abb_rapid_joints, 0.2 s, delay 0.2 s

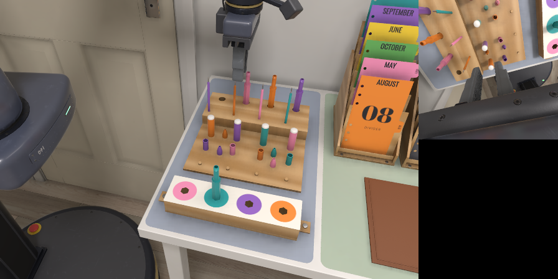R joints -15 41 79 0 61 25, 534 129 191, -1 -1 -100, -16 -99 1, 23. Torso joints 545. Base. Camera 535 -436 537, -8 72 -69, 100 10 -2
MoveAbsJ [-15.3,41.0,78.9,-0.4,60.6,24.8], vmax, fine, tool0;
g_MoveTo 23.0;
Set_torso [545.1];
Set_base [0.0,0.0,0.0];

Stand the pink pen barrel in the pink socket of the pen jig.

MoveAbsJ [-23.6,47.7,69.9,0.0,62.3,33.1], vmax, fine, tool0;
Set_base [-0.2,0.0,0.0];
